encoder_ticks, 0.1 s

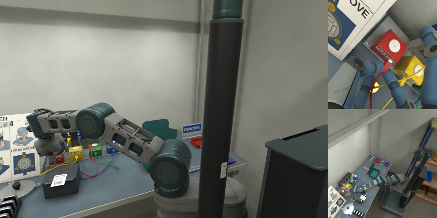R joints -64 14 57 51 39 41 108, 654 496 89, 60 -3 -80, -4 -100 1, 5, tips 0 -10 156, 93 0 157, 0 15 159, -34 0 163. Torso joints 570. Base. Camera -309 400 543, 86 -44 -27, -45 -89 0
1322,2212,2692,2629,2488,2512,3276,5,0,-10,156,93,0,157,0,15,159,-34,0,163,570,0,0,2048

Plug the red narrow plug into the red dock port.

1327,2211,2725,2628,2466,2489,3303,0,0,21,134,93,0,158,0,-36,108,-34,0,163,570,0,0,2048
